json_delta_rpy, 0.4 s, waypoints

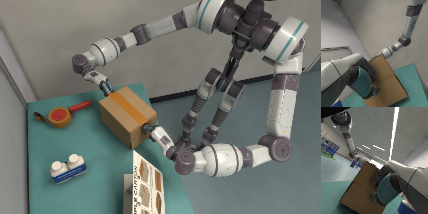R 570 -418 134, 9 68 -73, 12 72 69, 21, tips 21 36 153, 30 80 154, 6 74 153. L 609 -109 129, -12 -67 -73, 7 73 -68, 20, tips 21 -36 153, 29 -80 155, 6 -74 152. Base. Camera 1120 205 1137, -54 -29 -79, -60 79 11

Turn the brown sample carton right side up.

{"right": {"position": {"x": -4.1, "y": 5.0, "z": 30.7}, "rotation": {"roll": 6.9, "pitch": 22.1, "yaw": 0.0}, "grip": 0.26, "thumb": {"thumb_x": -0.3, "thumb_y": -0.4, "thumb_z": 0.2}, "index": {"index_x": 0.0, "index_y": 0.1, "index_z": 0.0}, "middle": {"middle_x": -1.0, "middle_y": 20.8, "middle_z": 5.1}}, "left": {"position": {"x": -3.5, "y": -9.7, "z": 32.0}, "rotation": {"roll": -0.3, "pitch": 23.4, "yaw": -0.3}, "grip": 0.26, "thumb": {"thumb_x": 0.0, "thumb_y": 0.2, "thumb_z": 0.0}, "middle": {"middle_x": -1.1, "middle_y": -21.8, "middle_z": 5.1}}}
